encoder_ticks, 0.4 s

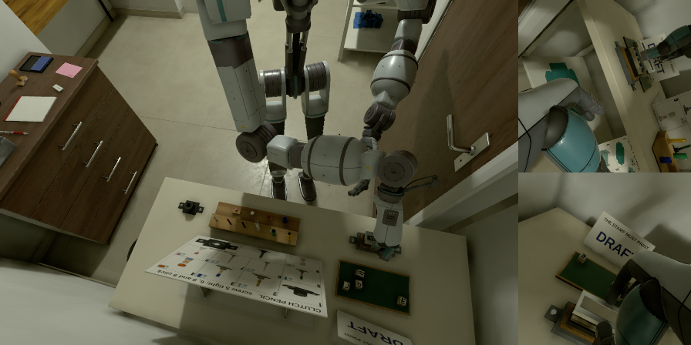R joints 31 -1 -52 100 -22 -99 69, 578 154 64, 8 1 -100, 93 -37 7, 16, tips 24 32 133, 26 83 135, 9 56 79. L joints -31 35 -15 122 39 -7 84, 327 121 14, 36 -92 -15, -79 -38 47, 119, tips 21 14 152, 30 -130 154, 6 -130 154. Torso joints 557. Base. Camera 725 -145 890, -46 -4 -89, 10 99 -10
2404,2036,1451,3181,1792,922,2828,16,24,32,133,26,83,135,9,56,79,1699,2448,1879,3438,2490,1963,3007,119,21,14,152,30,-130,154,6,-130,154,557,0,0,2048

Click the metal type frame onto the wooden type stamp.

2409,2045,1442,3176,1804,930,2843,1,24,36,132,27,77,134,9,56,79,1700,2449,1879,3438,2490,1964,3008,119,21,13,152,30,-130,154,6,-130,154,557,0,0,2048
